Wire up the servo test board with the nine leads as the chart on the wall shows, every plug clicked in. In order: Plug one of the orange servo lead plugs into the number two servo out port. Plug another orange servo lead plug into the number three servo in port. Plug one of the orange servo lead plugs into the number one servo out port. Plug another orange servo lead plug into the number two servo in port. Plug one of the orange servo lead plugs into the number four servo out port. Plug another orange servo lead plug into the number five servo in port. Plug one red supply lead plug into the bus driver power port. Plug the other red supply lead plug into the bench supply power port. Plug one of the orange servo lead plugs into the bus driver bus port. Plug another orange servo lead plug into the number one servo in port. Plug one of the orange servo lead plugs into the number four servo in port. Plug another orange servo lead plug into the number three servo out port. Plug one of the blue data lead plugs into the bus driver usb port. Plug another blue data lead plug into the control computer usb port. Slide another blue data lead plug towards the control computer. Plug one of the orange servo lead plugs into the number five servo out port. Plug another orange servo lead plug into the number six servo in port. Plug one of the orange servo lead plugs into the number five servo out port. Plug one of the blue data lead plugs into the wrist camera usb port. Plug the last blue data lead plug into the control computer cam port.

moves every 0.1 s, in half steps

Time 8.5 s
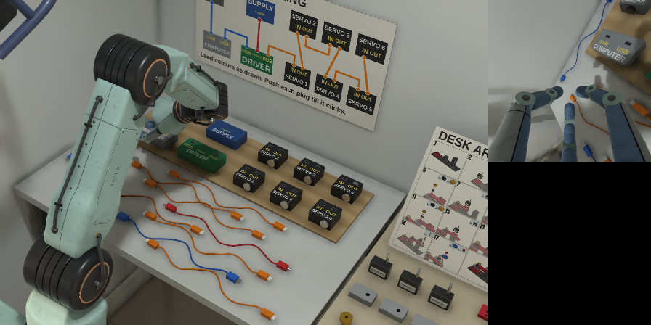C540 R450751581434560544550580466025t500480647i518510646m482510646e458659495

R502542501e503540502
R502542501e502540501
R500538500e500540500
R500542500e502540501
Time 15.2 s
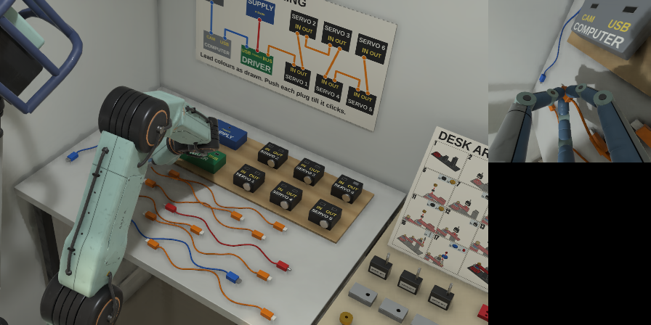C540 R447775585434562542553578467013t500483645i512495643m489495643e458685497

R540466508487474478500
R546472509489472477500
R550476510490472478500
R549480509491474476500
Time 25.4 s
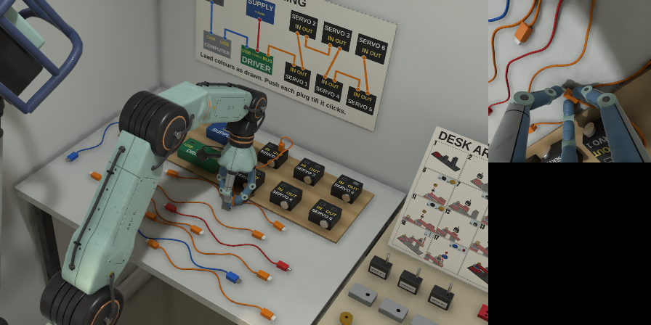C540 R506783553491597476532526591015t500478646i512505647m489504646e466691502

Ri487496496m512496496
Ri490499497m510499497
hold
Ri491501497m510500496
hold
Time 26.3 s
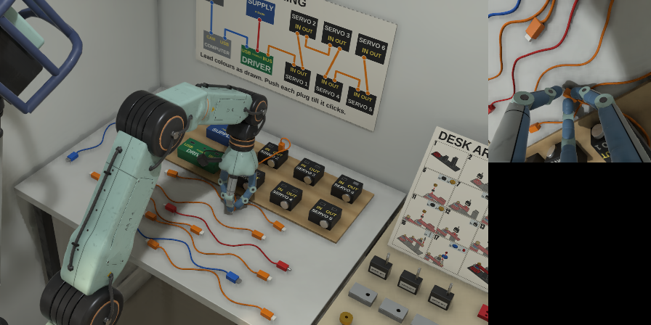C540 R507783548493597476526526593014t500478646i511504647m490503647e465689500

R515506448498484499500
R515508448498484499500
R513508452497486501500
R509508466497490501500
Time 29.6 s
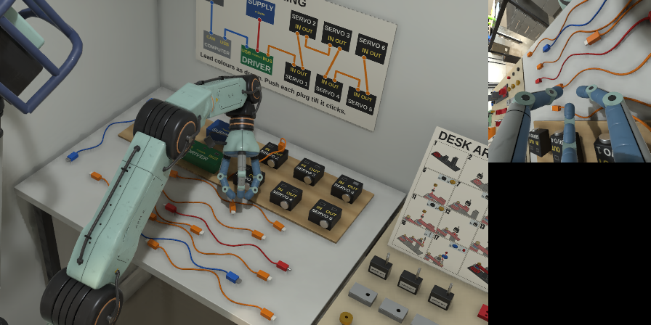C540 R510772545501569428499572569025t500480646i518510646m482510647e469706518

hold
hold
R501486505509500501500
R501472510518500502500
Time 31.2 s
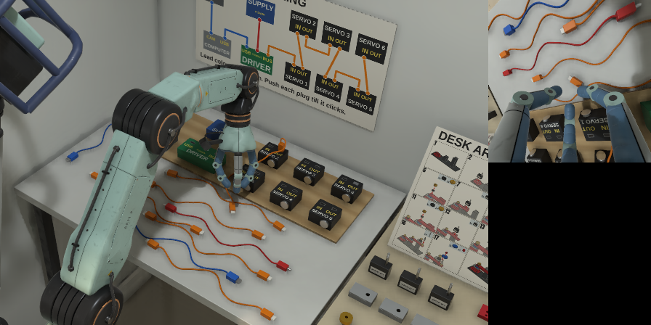C540 R507771551502595468493532595028t500478646i519511646m481511647e463689501

R490534496520492503500
R495528497
R498516499
hold
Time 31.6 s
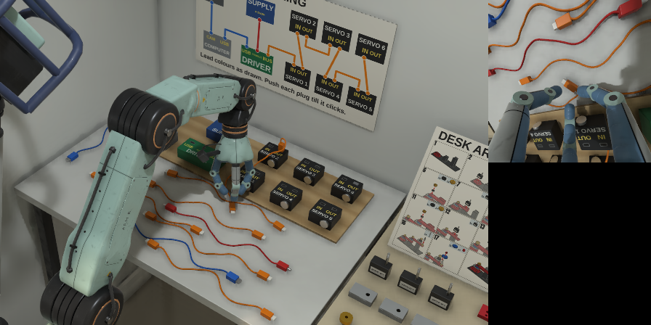C540 R506776551502596474491526596028t500478646i519511646m481511647e461687498

hold
R501522487
R502542478
R500540484
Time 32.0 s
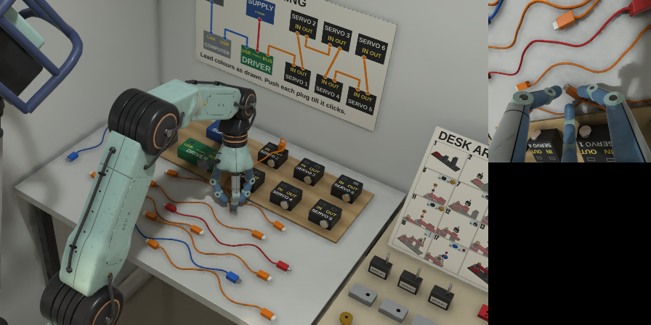C540 R507781548502596474491526596028t500478646i519511646m481511647e462687498

R500526496
R500516500
R500508500
hold
hold
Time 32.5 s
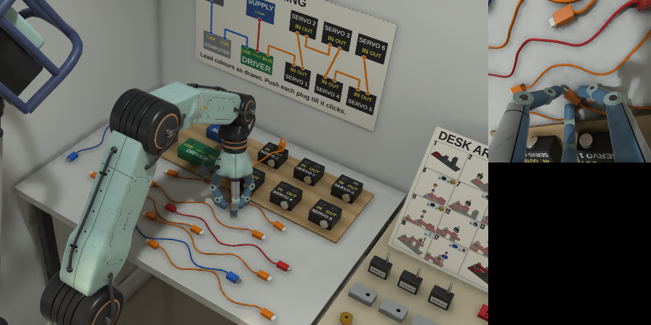C540 R507784547502596474491526596028t500478646i519511646m481511646e462688498

Ri492495500m499501500
Ri491494499m508496501
Ri490494498m509495499
Ri489493496m508495499
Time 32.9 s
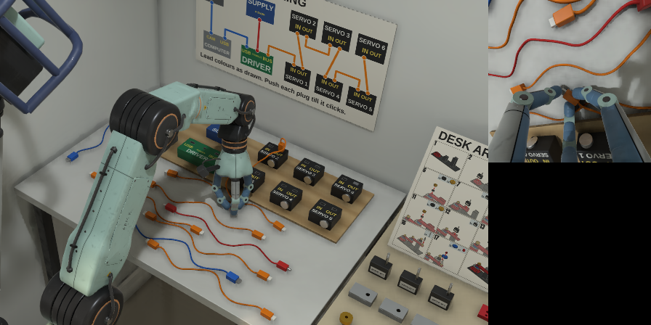C540 R507784547502596474491526596019t500478646i512506646m485508647e462688498

Ri488494496
Ri487496495
Ri487498495
Rm507500498
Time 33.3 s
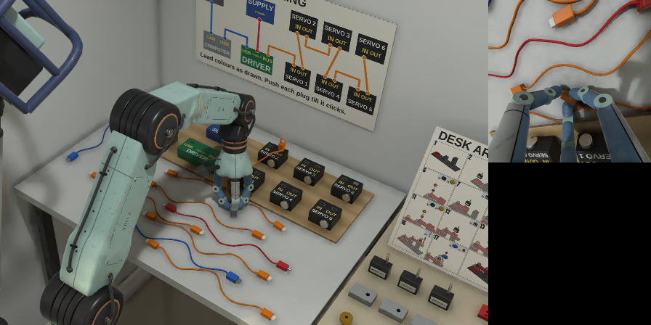C540 R507784547502596474491526596017t500478646i509502646m484506648e462688498

Ri490500496
hold
hold
R510500492500486500500
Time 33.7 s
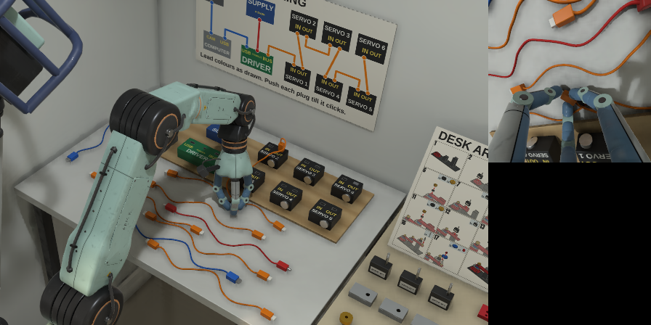C540 R507784547503596474489526596017t500478646i509502646m484506648e462688498

R518500483500470500500
R521502478500466500500
R522502479500464500500
R522502479500464500500
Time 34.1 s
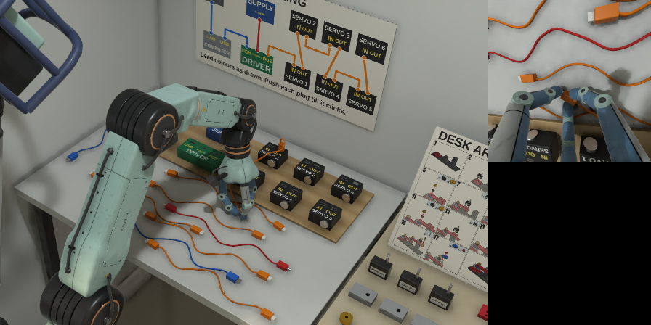C540 R512784543509597476465526590017t500478646i509503646m484506648e461686495

R521502480500464500500
R521502478500466500500
R522502479500466500500
R522502479500464500500
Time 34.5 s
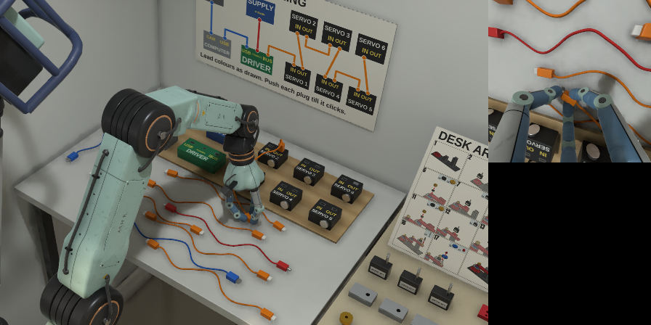C540 R516784539515597479443526578017t500478646i509503646m483506648e460684492

R520502479500466500500
R513502487498480499500
R506502494
R501502498
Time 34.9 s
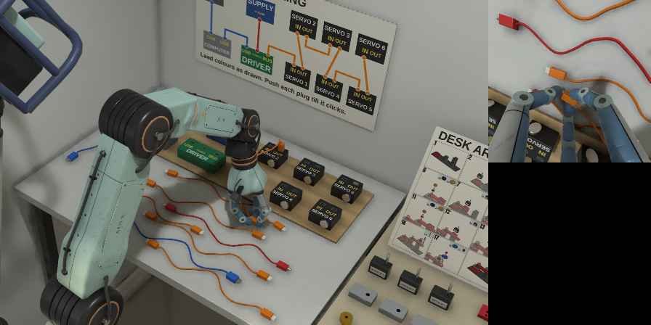C540 R519784536518596481433526570017t500478646i508504646m483507648e459682490

hold
R500502500i493499497m507499498
Ri497499499m503500499
Rt500499500i501500500m499500500
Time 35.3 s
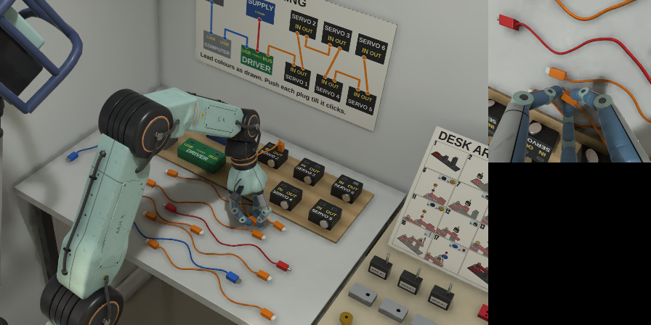C540 R518784536518596481433527570018t500478646i509504647m483507648e459682490

Rt500498500i502501500m498501500
Rt500501500
Rt500503500
Rm498502500
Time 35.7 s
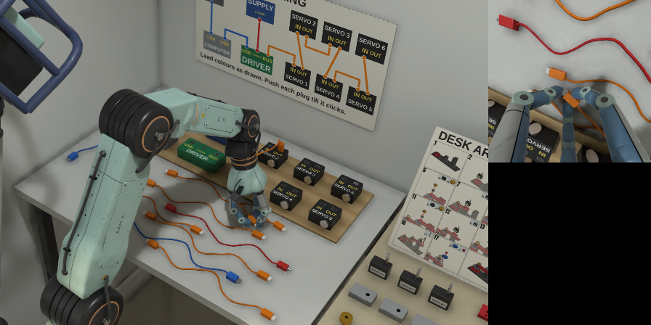C540 R518784536518596481434527570019t500479646i511505647m482507647e459682490

Ri500500499m498502501
R500500500m498502501
R500498500m498502501
R500496500m498502501
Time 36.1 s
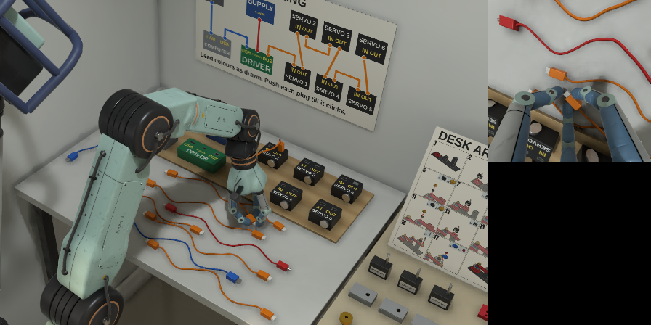C540 R518784536518596481434527570020t500480646i511505646m480508648e459682490

R500492500
R500486500m500501500
R494484506491500492500i506504500m500501499
R488484512481500481500i506505501m501501499
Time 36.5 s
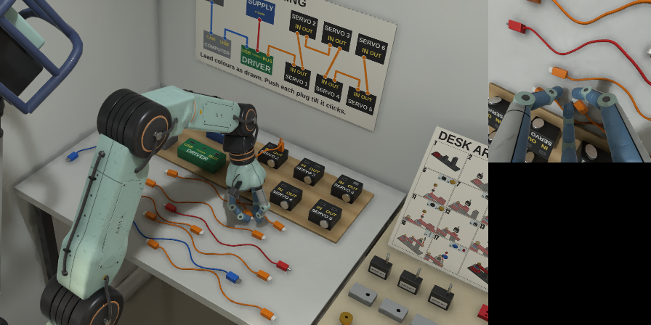C540 R518781537522595476435532569022t500480646i513507646m480509648e459682490

R486484515475500475500m502501499
R486484515473500474500
R486486515475498475500
R487486513475498475500
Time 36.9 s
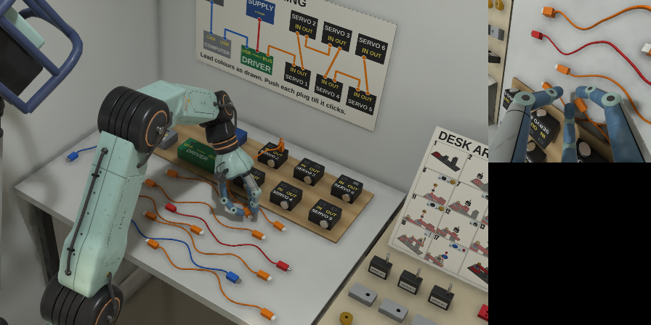C540 R515777539539583460443556560025t500480646i517510647m482510647e457685496

R489484514473500474500
R487486513473500474500i501500500
R486486515475500475500
R487488513477500476500
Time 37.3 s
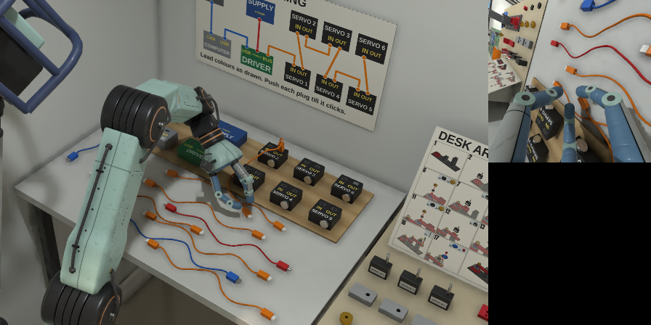C540 R513773542552566445455576547025t500480646i518510647m482510647e457689504

R492492509483500485500
hold
R500500500498500499500
hold
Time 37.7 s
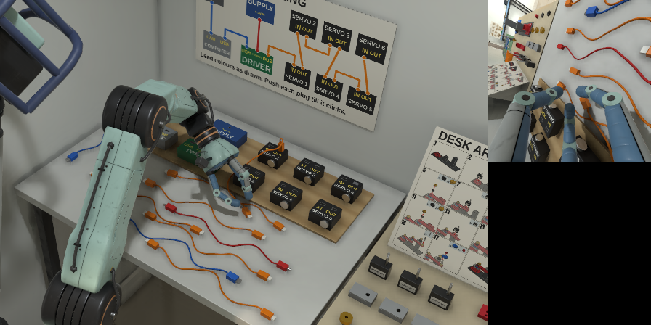C540 R512772543555560442459580543025t500480646i518510647m482510647e456692508

Rt500495500i504503500m497502500
R503502502504492505500
R505506503508484510500
R504504500513476513500
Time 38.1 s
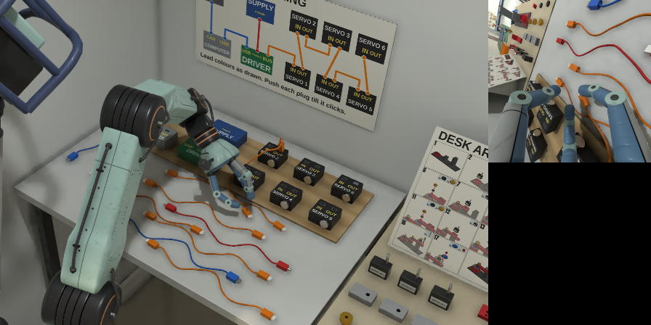C540 R513773544557565449452576543033t500475646i521513647m479512647e456690506

R503502499514470516500
R501500498513470517500
R501500498512470519500
R501500498511470521500
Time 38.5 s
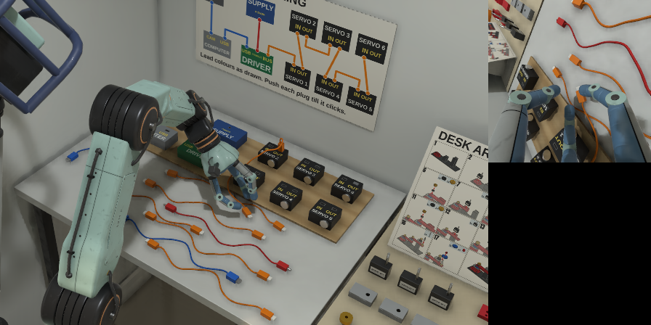C540 R514774544557576469433565536034t500475646i522513647m479512647e453683495

R501500498511468521500
R502500497510468522500
R502500497508468521500
R503500499507470523500
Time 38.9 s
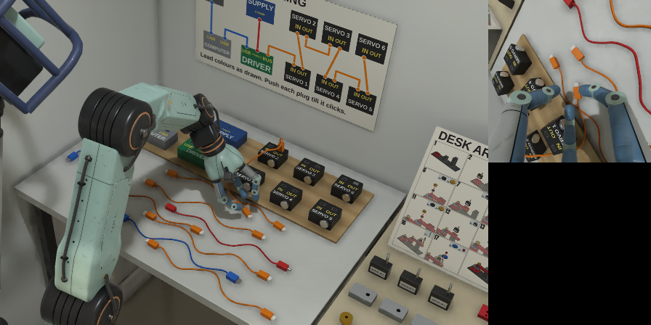C540 R514774544550586487417552522034t500475646i522513647m479512647e451679485

R503500499505470522500
R503500499504470521500
R504500498503468523500
R504500498502468524500
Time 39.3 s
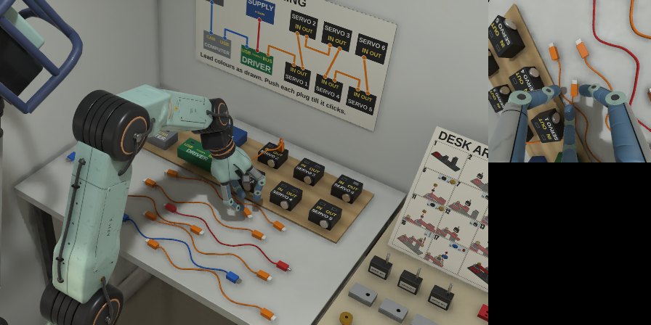C540 R514775544536593499407536502034t500475646i522513647m479512647e450677480

R503500499500470523500
R503500499498470522500
R504502500498468522500
R504502500496468521500
